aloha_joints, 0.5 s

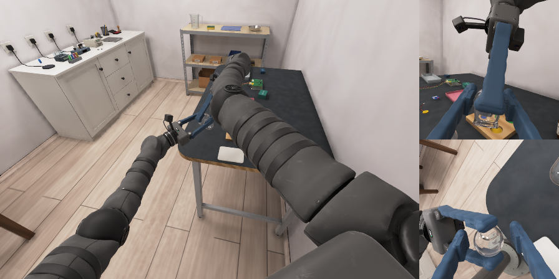R joints 88 -9 94 47 64 136 76, 683 -260 169, -1 56 -83, 29 -79 -54, 66. L joints 50 -16 -26 32 131 -57 -97, 682 -261 175, 26 -96 12, -95 -28 -12, 40. Camera 96 -32 632, 67 -29 -68, -39 -92 0
[0.875, -0.286, -0.460, 0.555, 2.290, -0.993, -1.696, 0.32, 1.537, -0.148, 1.642, 0.820, 1.116, 2.378, 1.324, 0.53]

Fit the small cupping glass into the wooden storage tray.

[0.874, -0.286, -0.460, 0.556, 2.290, -0.992, -1.696, 0.27, 1.536, -0.149, 1.642, 0.821, 1.117, 2.378, 1.324, 0.32]
